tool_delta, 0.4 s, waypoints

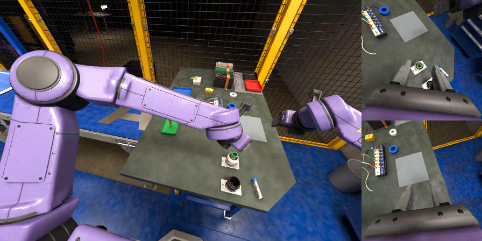R 409 384 369, 20 79 58, 95 0 -32, 44. L 205 380 287, 53 78 35, 55 0 -83, 54. Camera 1426, 0 70 72, 100 0 0

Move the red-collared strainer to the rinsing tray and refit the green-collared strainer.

done
